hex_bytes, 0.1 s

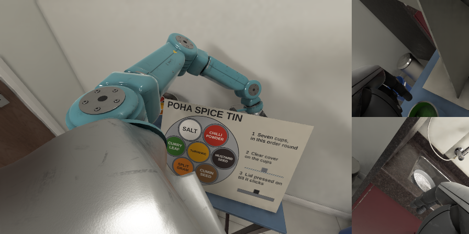R 519 400 -411, 0 100 -1, 90 0 -44, 96, tips 15 -12 123, 21 106 124, 4 106 125. L 328 487 355, 0 100 0, -76 0 65, 42, tips 15 -8 124, 16 -86 125, 6 -44 74. Base. Head 68 45. Camera 1399, 0 71 71, 100 0 0

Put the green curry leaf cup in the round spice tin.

80080080080080080000080080080080080080080080080080280084C800800800812800800800800800800800800800800800800800800
